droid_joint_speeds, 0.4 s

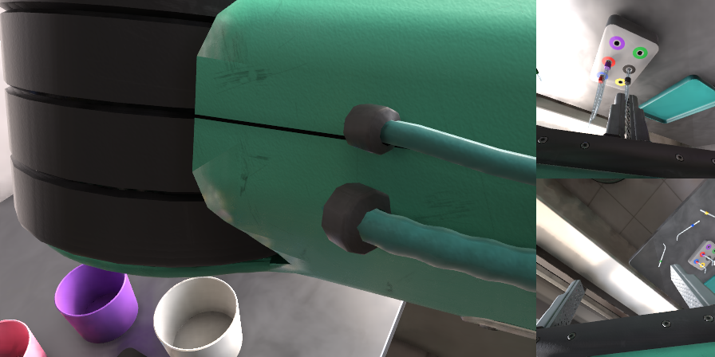R joints 110 10 -90 82 109 -97 73, 576 45 381, 0 0 -100, 0 100 0, 110. L joints 96 52 -119 86 89 -36 11, 726 349 88, 45 -21 -87, 43 90 0, 3. Torso joints 696. Camera 208 569 479, 76 -22 -62, -35 -93 -10

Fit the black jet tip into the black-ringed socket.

[0.01, 0.00, 0.01, -0.01, 0.01, -0.01, -0.01, 0.00, 0.03, -0.03, -0.10, -0.02, 0.04, 0.07, -0.01, 1.00, -0.009]
